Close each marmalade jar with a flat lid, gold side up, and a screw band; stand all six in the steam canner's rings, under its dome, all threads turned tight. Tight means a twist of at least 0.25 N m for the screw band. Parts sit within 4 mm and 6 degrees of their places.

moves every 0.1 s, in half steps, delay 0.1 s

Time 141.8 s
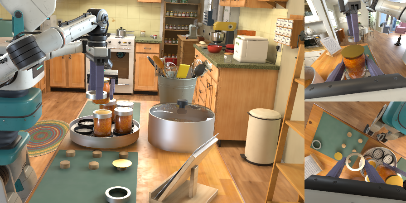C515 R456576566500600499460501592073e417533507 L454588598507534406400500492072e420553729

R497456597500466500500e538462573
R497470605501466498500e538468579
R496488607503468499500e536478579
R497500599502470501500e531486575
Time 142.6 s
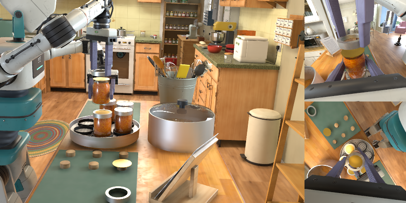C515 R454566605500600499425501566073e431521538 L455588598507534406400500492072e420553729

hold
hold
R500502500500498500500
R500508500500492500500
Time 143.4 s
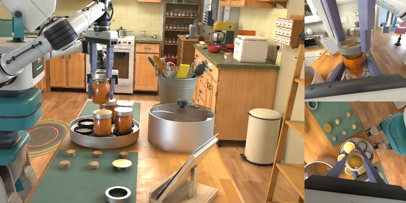C515 R454569606500600500419500558073e432524537 L455588598507534406400500492072e420553729

R497514501500490500500
R499512502500500500500
R500508500500526500500e494490498
R500504500500556500500
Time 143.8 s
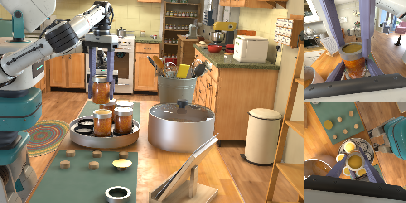C515 R454573606500600500417500555073e432525537 L454588598507534406400500493072e420553729

R500502500500582500500
R500502500500598500500e487480500
R499502502500606500500
R497502501500608500500e483474500
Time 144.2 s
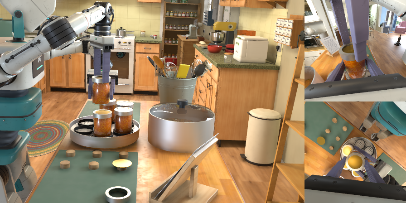C515 R454573606500600500458500591073e430522536 L455588598507535406400500493072e420553729

R499502502501608498500
R499502502501608498500e480474502
R499504502500606500500
R499502502502606501500e480474503
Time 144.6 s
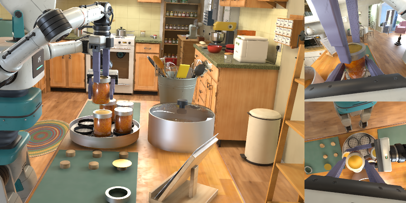C515 R454573606500600499548501588073e426515537 L455588598507534406400500493072e420553729

R500502500503608499500
R499502502501608498500e477472505
R499502502500608500500
R499502502500606500500e475472510
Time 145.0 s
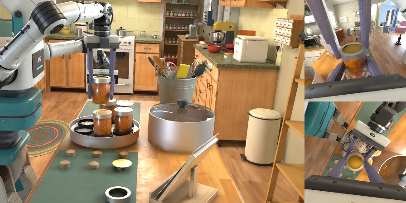C515 R454573606500600500597500524073e421509539 L455588598507534406400500493072e420553729

R499502502501606498500
R500502500501608498500
R499502502501608498500
R499502502501606498500e492492504
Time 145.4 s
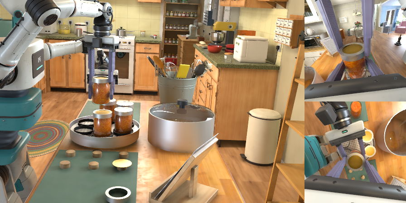C515 R454573606500600500584500445073e416504541 L455588598507534406400500492072e420553729

R499502502500606500500e500500500
R500502500500608500500e501500498
R500502500500608500500e503504497
R500502500501606498500e504506495
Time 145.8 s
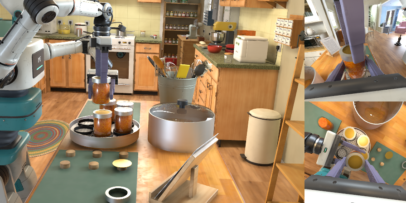C515 R454573606500600500516500401073e416504541 L455588598507534406400500493072e420553729

R500502500501606498500
R500502500500608500500e497498501
R499500502500608500500e505504498
R500502500500608500500e503502499
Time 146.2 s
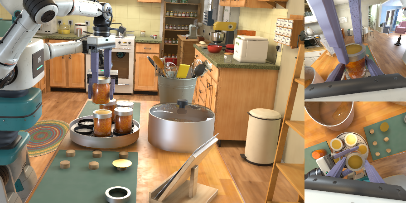C515 R454574606500600500439500421073e416504541 L454588598507534406400500493072e420553729

R500502500500606500500e500500500
R500500500500604500500
R500500500500590500500
R499500502501568498514
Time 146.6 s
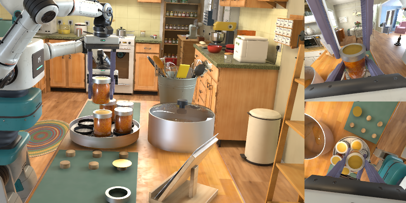C515 R454574606500600500401500489073e414502542 L455588597507534406400499493072e420553729

R499500502501538498500
hold
R500500500
R498500499500494500500
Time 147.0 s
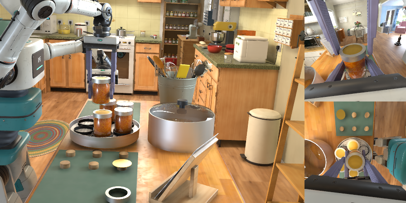C515 R454574606500600500401500513087e413501543 L455588598507534406400500492072e420553729

R498500499500474500500
R500500500500450500500e512510491
R500500500500424500500
R500500500500408500500
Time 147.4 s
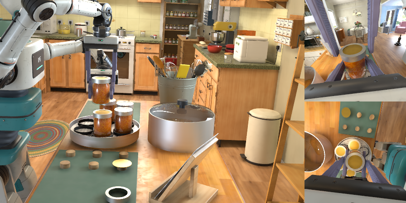C515 R454574606500600500400500493087e415502542 L455588598507534406400500492072e420553729

R500500500500402500500e524526487
R500500500500402500500
R500500500500402500500e522524493
R500500500498400499500
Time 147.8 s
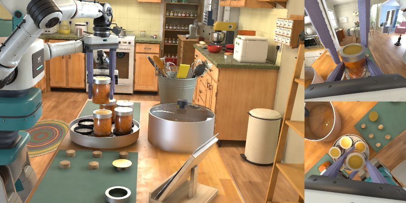C515 R454574606500600500438501422087e421509538 L454588598507534406400500492072e420553729

R498500499498400499500
R498500499500402500500e519524494
R500500500499402502500
R500500500500404500500
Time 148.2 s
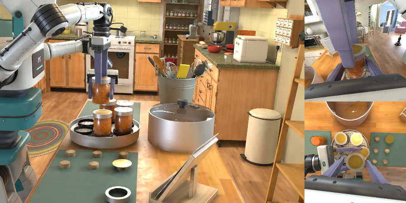C515 R454574606500600500509500400087e426515537 L455588598507534406400500492072e420553729

R500500500500418500500e512518496
R498500499500436500500
R499500502500464500500
hold
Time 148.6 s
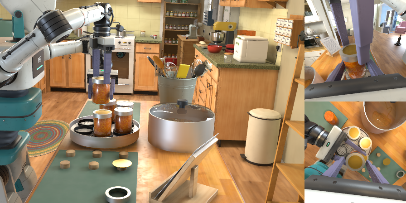C515 R454574606500600500561500421087e428519536 L454588598507534406400500492072e420553729

hold
R498500499500502500460
R498500499500500500460
R500498500500500500460
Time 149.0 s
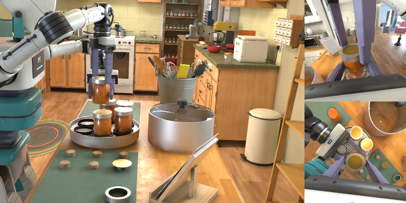C515 R454574606500600500563500422087e428519536 L455588598507534406400500492072e420553729

hold
hold
R497500501500500500460
R500500500500504500490
